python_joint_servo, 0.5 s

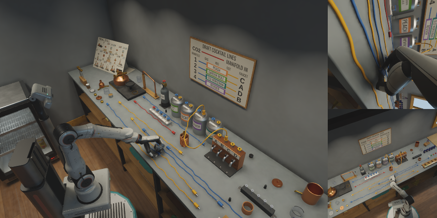R joints -28 -5 134 -95 31 45, 574 116 806, 40 -54 -74, 82 58 2, 6, tips 24 44 155, 26 81 158, 9 61 105, -14 57 94, -31 56 85. Torso joints 298. Base. Camera 446 -939 2029, 13 78 -61, 98 -21 -6
arm.servo_j([-0.486, -0.079, 2.340, -1.666, 0.545, 0.786])
arm.gripper.move(0.006)
arm.move_thumb(0.024, 0.044, 0.155)
arm.move_index(0.026, 0.081, 0.158)
arm.move_middle(0.009, 0.061, 0.105)
arm.move_ring(-0.014, 0.057, 0.094)
arm.move_little(-0.031, 0.056, 0.085)
torso.move(0.298)
base.move(0.000, 0.000, 0.000)

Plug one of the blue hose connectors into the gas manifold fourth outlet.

arm.servo_j([-0.484, -0.077, 2.342, -1.665, 0.545, 0.783])
arm.gripper.move(0.000)
arm.move_thumb(0.027, 0.072, 0.141)
arm.move_index(0.031, 0.057, 0.142)
arm.move_middle(0.009, 0.061, 0.095)
arm.move_ring(-0.014, 0.057, 0.086)
arm.move_little(-0.029, 0.057, 0.078)
